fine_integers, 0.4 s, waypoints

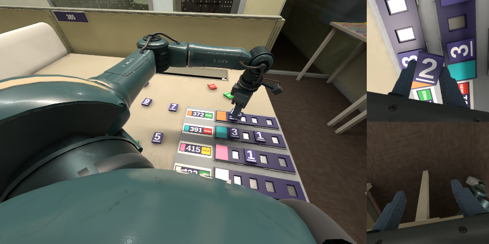R 551 -296 111, 1 -1 -100, -85 -53 0, 72. L 511 143 81, 0 -1 -100, -99 -11 0, 37. Base. Head 42 49. Camera 87 52 458, 48 44 -76, 67 -74 0
55098,-29592,11071,27454,-15222,114,7165,51094,14298,8064,23439,-20886,101,3703,0,0,0,7361,8636

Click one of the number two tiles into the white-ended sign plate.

55104,-29584,11041,27453,-15222,114,7165,46774,10314,7943,27578,-14966,11,17,2,4,-4,7338,8628
